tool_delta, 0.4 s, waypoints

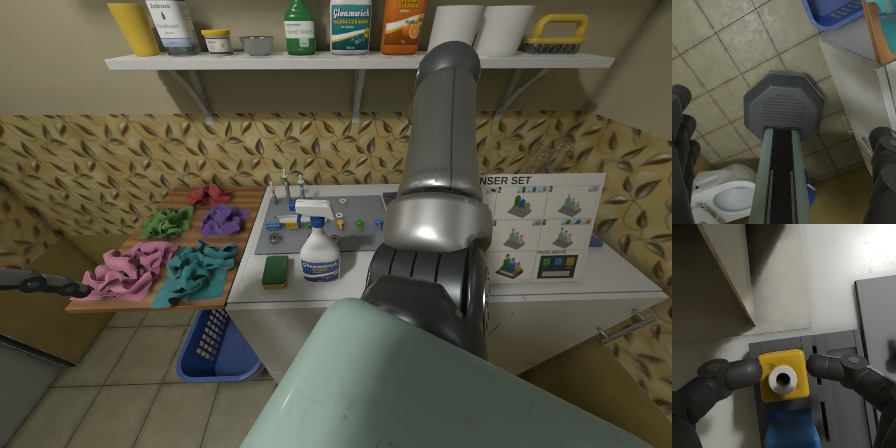R 312 423 575, -3 86 -50, -100 -2 2, 29, tips 0 -24 129, 23 102 129, 0 23 131, -23 102 129. L -392 274 101, 0 100 0, 49 0 87, 126, tips 0 76 145, 23 -74 147, 0 -74 147, -23 -74 147. Base. Head -61 42. Camera 1406, 0 68 74, 100 0 0

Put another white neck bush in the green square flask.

R510531506504500532501t500500500i500501500m500500500r500500500 L500500500 B500500500
